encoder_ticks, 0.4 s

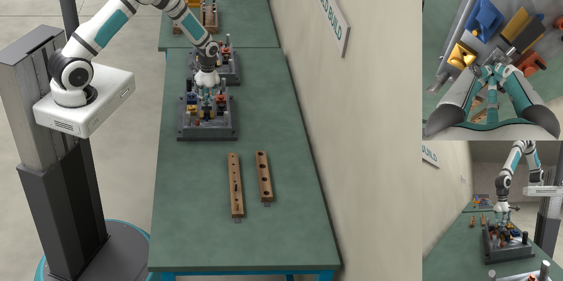R joints -60 47 97 0 36 50, 332 481 966, -1 -1 -100, 98 17 -1, 2, tips 0 -10 147, 9 -3 147, 5 7 147, -5 7 146, -9 -3 147. Torso joints 846. Base. Camera 1020 -1078 2164, -30 71 -64, 92 40 1
1362,2585,3155,2051,2456,2619,2,0,-10,147,9,-3,147,5,7,147,-5,7,146,-9,-3,147,846,0,0,2048

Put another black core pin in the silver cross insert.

1362,2576,3159,2051,2462,2619,8,0,-14,147,13,-5,147,7,10,147,-8,10,146,-13,-4,147,846,0,0,2048
